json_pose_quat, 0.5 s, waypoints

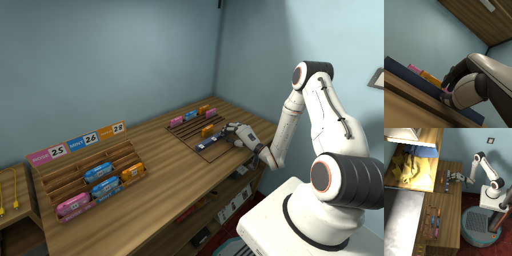R 596 -173 867, 86 10 -50, 49 6 87, 13, tips 22 49 177, 34 83 178, 9 83 178, -14 57 94, -30 55 84. Base. Camera 56 459 1493, 65 -48 -59, -57 -82 4
{"arm": {"position": [0.596, -0.173, 0.867], "rotation": [0.335, 0.573, 0.648, 0.374], "gripper": 0.013, "thumb": [0.022, 0.049, 0.177], "index": [0.034, 0.083, 0.178], "middle": [0.009, 0.083, 0.178], "ring": [-0.014, 0.057, 0.094], "little": [-0.030, 0.055, 0.084]}, "base": [0.000, 0.000, 0.000]}

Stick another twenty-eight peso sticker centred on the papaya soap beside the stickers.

{"arm": {"position": [0.598, -0.173, 0.867], "rotation": [0.335, 0.574, 0.648, 0.373], "gripper": 0.002, "thumb": [0.022, 0.056, 0.177], "index": [0.034, 0.078, 0.178], "middle": [0.009, 0.079, 0.178], "ring": [-0.015, 0.057, 0.093]}}
